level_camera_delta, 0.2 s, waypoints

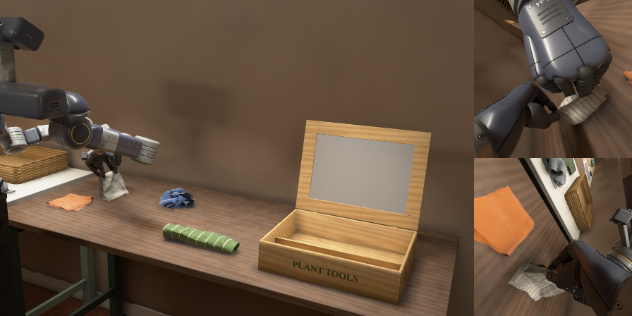R -570 618 2024, 31 90 31, -85 12 51, 0, tips 13 37 125, 16 52 126, 7 45 63, -10 42 56, -22 41 51. L -531 617 2102, 22 97 14, -87 13 48, 0, tips 15 -40 125, 16 -53 126, 7 -45 63, -10 -43 56, -22 -42 51. Base. Camera 1538, 1 25 97, 100 -2 0

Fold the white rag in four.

R487511506499501496500t504521492i504480491m500500500r500500500l500500500 L487510507498501497501t502480492i504521491m500500500r500500500l500500500
